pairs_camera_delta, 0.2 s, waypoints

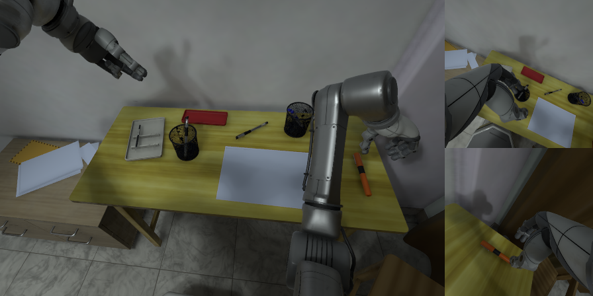R 409 2 585, 10 59 80, 99 -3 -10, 44, tips 14 20 134, 25 81 135, 6 81 135, -11 82 131. L -188 -174 506, 73 51 45, 40 21 -89, 44, tips 14 -21 134, 25 -81 136, 7 -81 135, -11 -43 71. Base. Camera 627, -6 -62 -78

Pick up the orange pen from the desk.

R: position x=+7 y=-1 z=+2 rotation rx=-2.1 ry=-2.5 rz=+0.9 grip=+1 thumb thumb_x=+0 thumb_y=+0 thumb_z=+0 index index_x=+0 index_y=+0 index_z=+0 middle middle_x=+0 middle_y=+1 middle_z=+0 ring ring_x=+0 ring_y=+0 ring_z=+0 | L: position x=+0 y=+0 z=+0 rotation rx=+0.1 ry=+0.0 rz=+0.0 grip=+1 thumb thumb_x=+0 thumb_y=+0 thumb_z=+0 index index_x=+0 index_y=+0 index_z=+0 middle middle_x=+0 middle_y=+0 middle_z=+0 ring ring_x=+0 ring_y=+0 ring_z=+0 | base forward=+0 left=+0 turn_left=+0.0
